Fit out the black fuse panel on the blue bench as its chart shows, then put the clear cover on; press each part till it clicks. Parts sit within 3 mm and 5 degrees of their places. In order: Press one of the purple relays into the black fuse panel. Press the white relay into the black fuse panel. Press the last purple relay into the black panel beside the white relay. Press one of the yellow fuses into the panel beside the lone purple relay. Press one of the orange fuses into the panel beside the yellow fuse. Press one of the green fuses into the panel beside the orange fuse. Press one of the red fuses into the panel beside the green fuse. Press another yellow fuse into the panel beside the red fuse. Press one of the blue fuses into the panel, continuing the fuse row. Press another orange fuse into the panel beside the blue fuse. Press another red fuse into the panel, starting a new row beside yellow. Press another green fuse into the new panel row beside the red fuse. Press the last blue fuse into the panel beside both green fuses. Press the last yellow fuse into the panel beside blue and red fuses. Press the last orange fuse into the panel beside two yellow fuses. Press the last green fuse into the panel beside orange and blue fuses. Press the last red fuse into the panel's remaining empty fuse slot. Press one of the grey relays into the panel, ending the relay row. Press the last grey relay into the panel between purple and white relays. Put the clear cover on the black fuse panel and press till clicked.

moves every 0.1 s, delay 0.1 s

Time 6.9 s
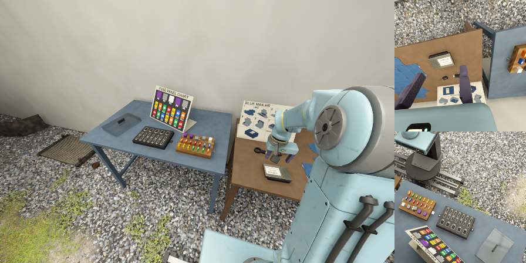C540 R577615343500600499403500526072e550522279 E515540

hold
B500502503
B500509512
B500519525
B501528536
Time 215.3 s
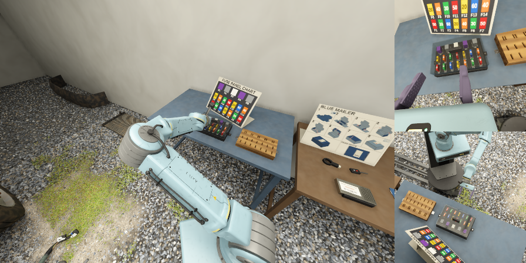C543 R519622415544547576587500450072e460566310 E488543

hold
hold
hold
hold
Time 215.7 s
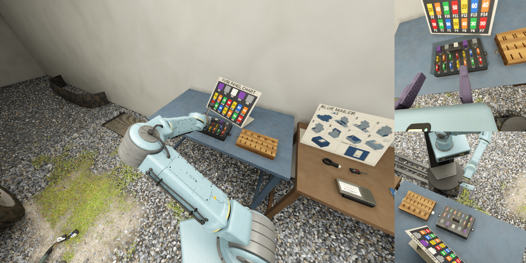C543 R519622415544547576586500450072e460566310 E488543

hold
hold
hold
hold
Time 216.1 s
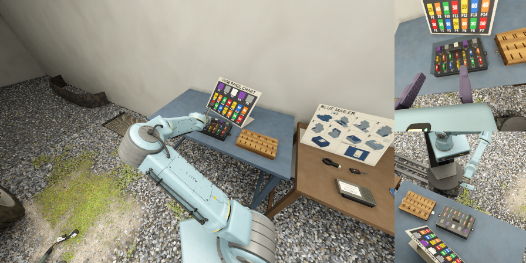C543 R519622415544547576586500450072e460566310 E488543

done
